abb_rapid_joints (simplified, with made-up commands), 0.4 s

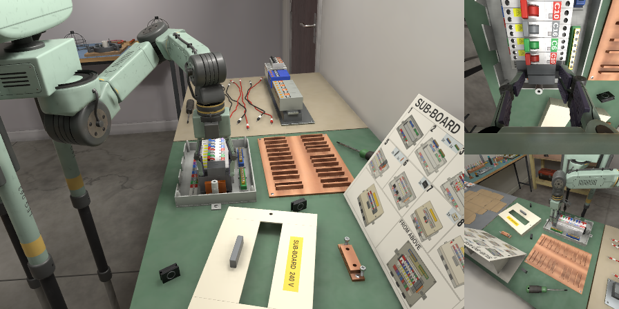R joints -69 107 76 136 -112 -87 20, 539 -20 77, 0 0 -100, 100 0 0, 62. Torso joints 617. Base. Camera 587 -812 527, -1 88 -47, 100 -3 -6
MoveAbsJ [-68.5,106.8,75.8,136.5,-111.9,-87.3,20.3], v10, fine, tool0;
g_MoveTo 61.9;
Set_torso [616.6];
Set_base [0.0,0.0,0.0];

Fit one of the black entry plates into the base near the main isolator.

MoveAbsJ [-68.7,107.4,73.3,135.5,-114.1,-88.9,20.7], v30, fine, tool0;
